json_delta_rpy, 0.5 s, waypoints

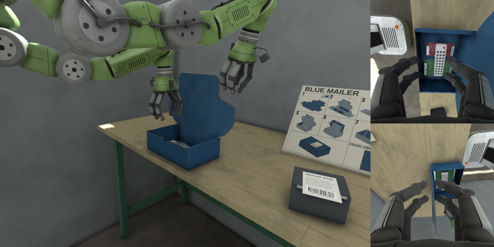R 647 -176 1077, 1 27 -96, -100 6 1, 17, tips 19 -16 146, 18 16 146, -18 17 147, -18 -16 147. L 538 50 956, 2 -6 -100, 100 2 2, 56, tips 18 36 146, 18 -36 146, -18 -36 146, -18 36 146. Base. Camera 27 -616 1165, 65 71 -28, 74 -67 1

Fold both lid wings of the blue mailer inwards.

{"right": {"position": {"x": 9.5, "y": 6.9, "z": -21.1}, "rotation": {"roll": -0.2, "pitch": -1.2, "yaw": 6.3}, "thumb": {"thumb_x": 0.0, "thumb_y": -0.3, "thumb_z": 0.1}, "index": {"index_x": 0.0, "index_y": 0.3, "index_z": 0.5}, "middle": {"middle_x": 0.0, "middle_y": 0.6, "middle_z": 0.2}, "ring": {"ring_x": 0.0, "ring_y": -1.1, "ring_z": 0.5}}, "left": {"position": {"x": 32.9, "y": 92.0, "z": 89.1}, "rotation": {"roll": -9.0, "pitch": 0.1, "yaw": 2.9}, "grip": 0.45, "thumb": {"thumb_x": 0.0, "thumb_y": 0.2, "thumb_z": 0.0}, "index": {"index_x": 0.0, "index_y": -0.3, "index_z": 0.0}, "middle": {"middle_x": 0.0, "middle_y": -0.3, "middle_z": 0.0}, "ring": {"ring_x": 0.0, "ring_y": 0.3, "ring_z": 0.0}}, "base": {"forward": -0.1, "left": -0.1, "turn_left": 0.0}}
